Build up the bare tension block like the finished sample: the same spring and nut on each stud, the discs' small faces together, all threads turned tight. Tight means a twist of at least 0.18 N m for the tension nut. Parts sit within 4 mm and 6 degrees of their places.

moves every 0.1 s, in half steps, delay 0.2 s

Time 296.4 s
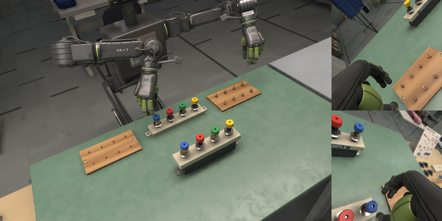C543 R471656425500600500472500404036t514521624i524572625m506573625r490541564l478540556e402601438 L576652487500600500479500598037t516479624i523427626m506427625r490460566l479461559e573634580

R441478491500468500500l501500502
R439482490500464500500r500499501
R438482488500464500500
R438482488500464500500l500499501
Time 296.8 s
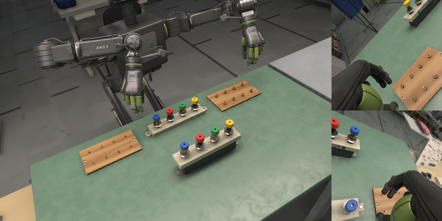C543 R459650422500600500493500400036t514521624i524572625m506573625r490541566l479540558e384604439 L576652486500600500479500598037t516479624i523427626m506427625r490460566l479461559e573634580

R439484490500464500500
R439484490500464500500
R439484490500464500500
R439484490500464500500
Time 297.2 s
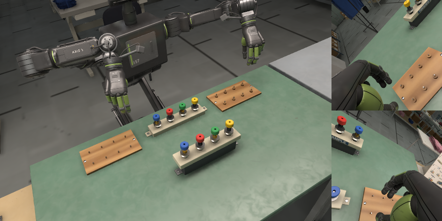C543 R446647420500600500520500402036t514521624i524572625m506573625r490540566l478539559e365613443 L576652486500600500479500598037t516479624i523427626m506427625r490460566l479461559e573634580

R439484490500462500500
R443484490500462500500
R448486492500464500500
R462488493500466500500
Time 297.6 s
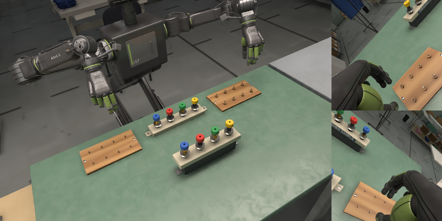C543 R433644417500600500546500411036t514521624i524572625m506573625r490540566l478539559e351624449 L576652486500600500479500598037t516479624i523427626m506427625r490460566l479461559e573634580

R474492496500468500500
R486496497500476500500
R493496499500484500500
hold
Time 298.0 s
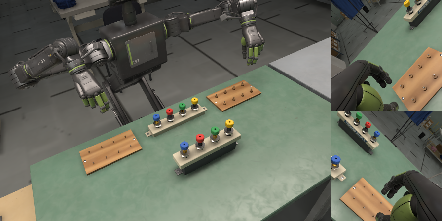C543 R427643416500600500565500424036t514521624i524572625m506573625r490540566l478539559e346630453 L576652486500600500479500598037t516479624i523427626m506427625r490460566l479461559e573634580

R498498501
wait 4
R501498502
hold
R501500502
hold
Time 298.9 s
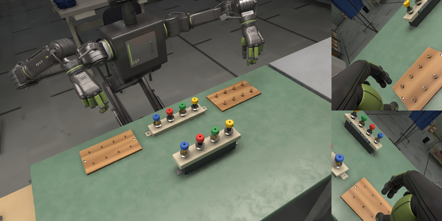C543 R427642416500600500567500426036t514521624i524572625m506573625r490540566l478539559e346630453 L576652486500600500479500598037t516479624i523427626m506427625r490460566l479461559e573634580

hold
hold
hold
hold
hold
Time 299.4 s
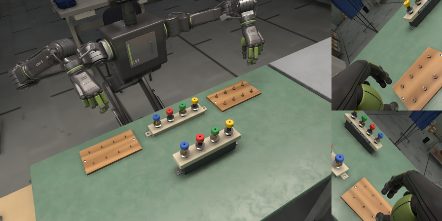C543 R427643416500600500567500426036t514521624i524572625m506573625r490540566l478539559e346630453 L576652486500600500479500598037t516479624i523427626m506427625r490460566l479461559e573634580

hold
hold
hold
hold
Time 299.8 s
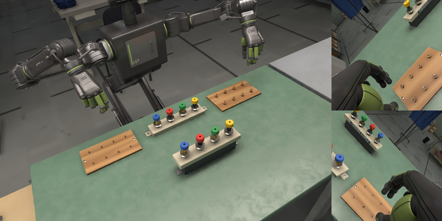C543 R427643416500600500567500426036t514521624i524572625m506573625r490540566l478539559e346630453 L576652486500600500479500598037t516479624i523427626m506427625r490460566l479461559e573634580

done
